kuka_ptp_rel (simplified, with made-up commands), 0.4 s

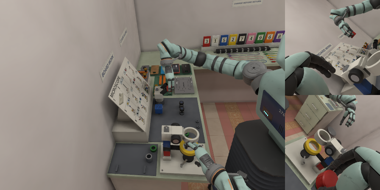R joints 74 66 -28 87 154 -119 -3, 502 -246 1121, 1 -1 -100, 6 100 -1, 28, tips 13 18 104, 18 58 105, 3 59 105. L joints 41 62 -16 118 115 -48 -12, 486 126 1071, 27 -58 -77, -31 70 -64, 54, tips 12 -6 105, 17 -73 105, 3 -73 105. Torso joints 221. Base. Camera 623 505 1681, 3 -79 -62, -99 5 -12

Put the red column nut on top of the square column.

R: PTP_REL {A1 8.25, A2 -13.65, A3 -5.83, A4 -5.73, A5 -6.57, A6 1.62, A7 0.08}
R: GRIP(13.1)
L: PTP_REL {A1 -0.05, A2 0.04, A3 0.05, A4 0.08, A5 0.00, A6 0.03, A7 0.01}
L: GRIP(54.2)
